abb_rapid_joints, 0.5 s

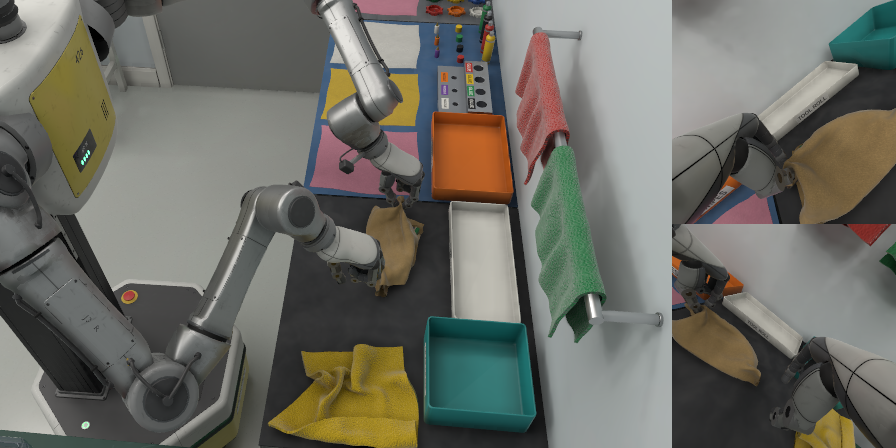R joints 32 28 -44 120 13 -96 56, 594 -111 104, 2 0 -100, 100 5 2, 24, tips 14 23 134, 16 79 135, 7 47 80, -11 43 71. L joints 80 46 -94 91 -132 49 -102, 675 120 53, 2 -1 -100, -99 10 -2, 0, tips 17 -43 132, 18 -58 134, 7 -49 67, -11 -46 60. Torso joints 703. Base. Camera 608 -766 1036, -5 64 -77, 100 7 0
T_ROB_R: MoveAbsJ [31.8,27.6,-43.5,120.3,12.6,-96.3,56.0], vmax, fine, tool0;
T_ROB_R: g_MoveTo 23.8;
T_ROB_R: Set_thumb [14.0,23.0,134.2];
T_ROB_R: Set_index [16.4,78.7,135.3];
T_ROB_R: Set_middle [6.8,47.3,80.2];
T_ROB_R: Set_ring [-10.7,43.2,71.5];
T_ROB_L: MoveAbsJ [79.8,46.0,-94.3,90.6,-132.2,49.3,-102.2], vmax, fine, tool0;
T_ROB_L: g_MoveTo 0.0;
T_ROB_L: Set_thumb [17.4,-42.9,132.4];
T_ROB_L: Set_index [17.8,-58.5,133.9];
T_ROB_L: Set_middle [6.9,-48.8,67.5];
T_ROB_L: Set_ring [-11.0,-46.4,59.9];
Set_torso [703.3];
Set_base [0.0,0.0,0.0];

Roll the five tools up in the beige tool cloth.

T_ROB_R: Set_thumb [14.1,22.8,134.2];
T_ROB_R: Set_index [16.4,78.2,135.1];
T_ROB_R: Set_middle [6.7,47.3,79.6];
T_ROB_R: Set_ring [-10.7,43.2,71.2];
T_ROB_L: MoveAbsJ [81.9,48.8,-93.7,96.4,-131.3,52.4,-100.9], vmax, fine, tool0;
T_ROB_L: g_MoveTo 0.6;
T_ROB_L: Set_thumb [18.4,-55.0,128.5];
T_ROB_L: Set_index [19.8,-47.8,129.2];
T_ROB_L: Set_middle [6.8,-48.8,67.5];
T_ROB_L: Set_ring [-11.0,-46.4,59.8];
Set_base [0.0,-0.1,0.0];
